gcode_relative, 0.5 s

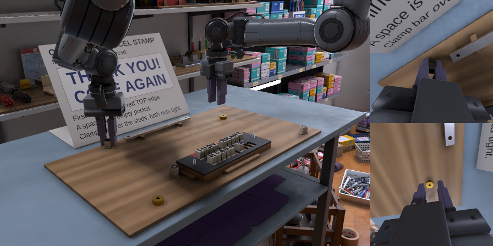R 430 -207 877, 0 0 -100, 100 -3 0, 28. L 502 145 829, 0 0 -100, -72 -69 0, 15. Base. Camera -245 574 1177, 68 -65 -34, -70 -72 -3

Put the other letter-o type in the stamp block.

T1 G91 G1 X-61.5 Y-17.6 Z-2.2 A0.0 B-0.1 C17.2 S30.9
T2 G91 G1 X-1.1 Y-0.3 Z31.3 A0.0 B-0.1 C-0.3 S0.2
